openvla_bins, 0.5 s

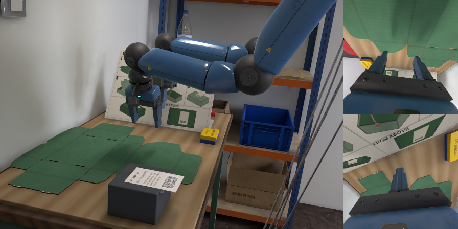R -39 -33 1246, -7 96 28, 90 18 -38, 0. L -80 18 1064, 6 80 60, -93 -17 32, 69. Base. Camera 437, 7 -96 -28

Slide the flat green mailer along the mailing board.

128 128 128 128 128 128 0 128 128 128 128 128 128 187 167 153 135
